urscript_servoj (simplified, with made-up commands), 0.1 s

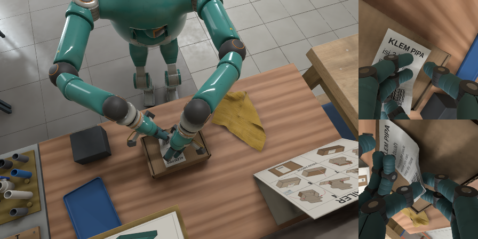R joints 111 42 -48 73 -91 77 6, 657 28 896, 19 55 -81, -62 -57 -54, 0, tips 0 -2 143, 12 12 149, -12 9 147. L joints 121 41 -58 55 -93 80 -6, 725 43 902, 28 -34 -90, 62 -65 44, 13, tips 0 16 146, 12 -15 147, -12 -14 147. Torso joints 304. Base. Camera 878 43 1646, -36 5 -93, 11 99 1
right: servoj([1.9414, 0.7315, -0.8399, 1.2812, -1.5913, 1.3358, 0.0974])
right: rq_move(255)
right: set_thumb([0.000, -0.002, 0.143])
right: set_index([0.012, 0.012, 0.149])
right: set_middle([-0.012, 0.009, 0.147])
left: servoj([2.1123, 0.7187, -1.0185, 0.9675, -1.6191, 1.3989, -0.1079])
left: rq_move(229)
left: set_thumb([0.000, 0.016, 0.146])
left: set_index([0.012, -0.015, 0.147])
left: set_middle([-0.012, -0.014, 0.147])
set_torso([0.304])
set_base([0.000, 0.000, 0.0000])

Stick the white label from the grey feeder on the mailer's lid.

right: servoj([1.9375, 0.7385, -0.8394, 1.3056, -1.5931, 1.3358, 0.1149])
right: set_thumb([0.000, 0.001, 0.141])
right: set_index([0.012, 0.007, 0.147])
right: set_middle([-0.012, 0.001, 0.143])
left: servoj([2.1022, 0.7243, -1.0188, 0.9790, -1.6208, 1.3923, -0.1053])
left: set_thumb([0.000, 0.015, 0.146])
left: set_index([0.012, -0.014, 0.147])
left: set_middle([-0.012, -0.015, 0.147])
set_base([0.000, 0.000, -0.0001])
